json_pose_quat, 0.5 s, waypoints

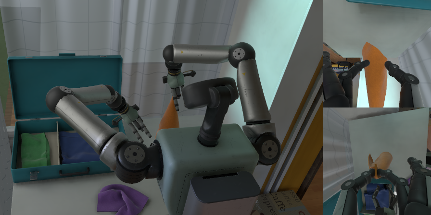R 581 -86 412, 13 -26 -96, -99 -2 -13, 0, tips 0 -12 142, 23 77 145, 0 6 142, -23 89 140. L 581 68 241, 9 -65 -76, 100 4 9, 35, tips 0 27 145, 23 -102 129, 0 -26 147, -23 -102 129. Base. Camera -670 447 1320, 76 -28 -59, -26 -96 13
{"right": {"position": [0.581, -0.086, 0.412], "rotation": [0.045, 0.701, -0.697, 0.141], "gripper": 0.000, "thumb": [0.000, -0.012, 0.142], "index": [0.023, 0.077, 0.145], "middle": [0.000, 0.006, 0.142], "ring": [-0.023, 0.089, 0.140]}, "left": {"position": [0.581, 0.068, 0.241], "rotation": [0.277, 0.661, 0.664, -0.212], "gripper": 0.035, "thumb": [0.000, 0.027, 0.145], "index": [0.023, -0.102, 0.129], "middle": [0.000, -0.026, 0.147], "ring": [-0.023, -0.102, 0.129]}, "base": [0.000, 0.000, 0.000]}

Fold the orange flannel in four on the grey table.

{"right": {"thumb": [0.000, 0.010, 0.131], "index": [0.023, 0.078, 0.145], "middle": [0.000, -0.023, 0.124]}, "left": {"position": [0.580, 0.068, 0.241], "middle": [0.000, -0.025, 0.147]}}
